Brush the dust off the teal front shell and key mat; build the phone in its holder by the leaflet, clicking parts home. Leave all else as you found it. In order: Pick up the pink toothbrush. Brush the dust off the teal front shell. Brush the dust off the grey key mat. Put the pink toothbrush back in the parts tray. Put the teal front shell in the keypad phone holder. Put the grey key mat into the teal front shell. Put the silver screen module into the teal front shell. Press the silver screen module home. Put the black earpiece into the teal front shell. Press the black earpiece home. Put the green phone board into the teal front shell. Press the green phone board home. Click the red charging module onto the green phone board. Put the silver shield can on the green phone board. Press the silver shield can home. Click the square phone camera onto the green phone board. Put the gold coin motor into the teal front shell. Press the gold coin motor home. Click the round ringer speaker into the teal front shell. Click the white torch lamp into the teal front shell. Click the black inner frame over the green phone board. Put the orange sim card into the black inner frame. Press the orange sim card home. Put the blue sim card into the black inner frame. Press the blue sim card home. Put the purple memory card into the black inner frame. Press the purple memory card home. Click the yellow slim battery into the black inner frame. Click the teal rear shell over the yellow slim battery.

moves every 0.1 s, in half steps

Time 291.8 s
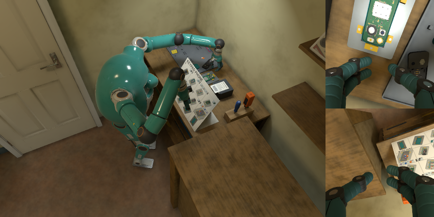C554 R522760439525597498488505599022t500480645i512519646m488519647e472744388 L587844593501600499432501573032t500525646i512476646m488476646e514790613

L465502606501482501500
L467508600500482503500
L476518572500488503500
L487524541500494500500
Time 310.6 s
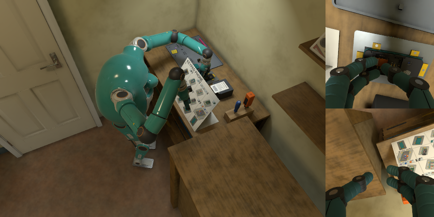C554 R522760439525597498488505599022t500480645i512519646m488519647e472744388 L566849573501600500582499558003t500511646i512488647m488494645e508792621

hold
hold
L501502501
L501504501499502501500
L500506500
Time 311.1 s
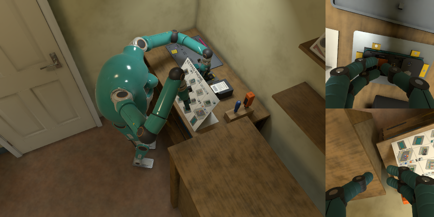C554 R522760439525597498488505599022t500480645i512519646m488519647e472744388 L566850573500600499582500557003t500511646i512488647m488494645e508793621

L500508500
L501508501
L500506500
L500504500
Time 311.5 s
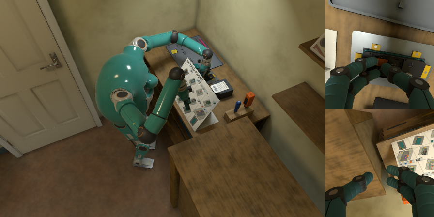C554 R522760439525597498488505599022t500480645i512519646m488519647e472744388 L566851573500600499582500557003t500511646i512488647m488494645e508793621

hold
L500502500
hold
Lt500499499i500503499m500498501
Lt500502500i500500499m500495501
Lt500504500i500498500m500493501
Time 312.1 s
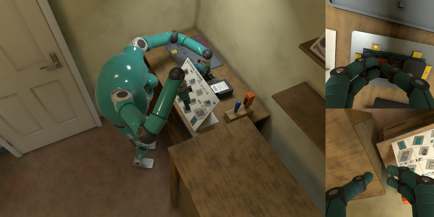C554 R522760439525597498488505599022t500480645i512519646m488519647e472744388 L566852573500600499582500557004t500511645i512488647m488492646e508793621

Lt500504500m500494501
Lt500504500
L500498500t500502500m500498500
L501490499
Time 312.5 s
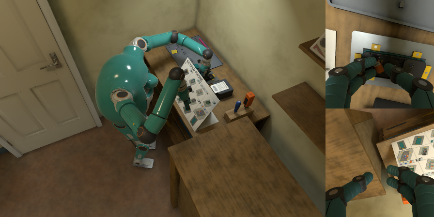C554 R522760439525597498488505599022t500480645i512519646m488519647e472744388 L566852573500600499582500557012t500516646i512486647m488487647e508793621

L504482496
L511482486t500499500
L517486477
L516492479
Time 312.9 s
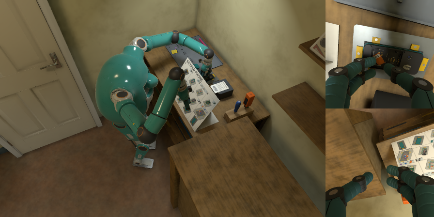C554 R522760439525597498488505599022t500480645i512519646m488519647e472744388 L568848570500600499582500557012t500515645i512486647m488486647e510792618

L511496483
L506500492
hold
hold
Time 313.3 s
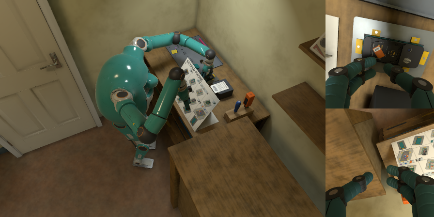C554 R522760439525597498488505599022t500480645i512519646m488519647e472744388 L569848568500600499582500557012t500515645i512486647m488486647e512792616

L503494497t500504500i500496500m500496500
L506488494
L507482490
L507480487
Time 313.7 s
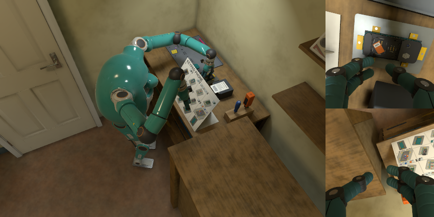C554 R522760439525597498488505599022t500480645i512519646m488519647e472744388 L571845566500600499582500557019t500519646i512482647m488483647e513791615

L508478489
L508478489
L507482490
L504488493
